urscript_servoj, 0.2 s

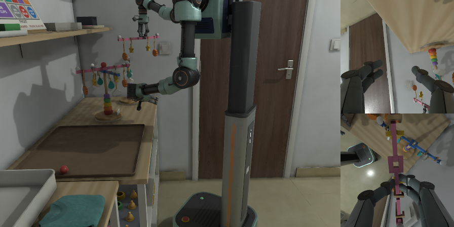R joints 75 4 39 3 -114 14, 689 -278 1294, -1 2 -100, 96 -29 -1, 2, tips 0 -10 145, 12 9 146, -12 9 146. L joints -6 3 83 70 -71 163, 426 55 956, 25 -87 -43, 97 19 17, 62, tips 0 40 146, 12 -39 146, -12 -39 147. Torso joints 932. Base. Camera -479 1275 1390, 50 -80 -33, -85 -52 -2
servoj([1.3125, 0.0771, 0.6794, 0.0442, -1.9967, 0.2364]) # right
rq_move(251) # right
set_thumb([0.000, -0.010, 0.145]) # right
set_index([0.012, 0.009, 0.146]) # right
set_middle([-0.012, 0.009, 0.146]) # right
servoj([-0.1101, 0.0534, 1.4523, 1.2262, -1.2319, 2.8512]) # left
rq_move(130) # left
set_thumb([0.000, 0.040, 0.146]) # left
set_index([0.012, -0.039, 0.146]) # left
set_middle([-0.012, -0.039, 0.147]) # left
set_torso([0.932])
set_base([0.000, 0.000, 0.0000])

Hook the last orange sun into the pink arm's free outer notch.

servoj([1.3098, 0.0776, 0.6874, 0.0462, -2.0009, 0.2369]) # right
rq_move(255) # right
set_thumb([0.000, 0.013, 0.133]) # right
set_index([0.012, -0.010, 0.136]) # right
set_middle([-0.012, -0.012, 0.135]) # right
servoj([-0.1115, 0.0537, 1.4539, 1.2268, -1.2316, 2.8507]) # left
rq_move(129) # left
set_base([0.009, -0.006, 0.0238])
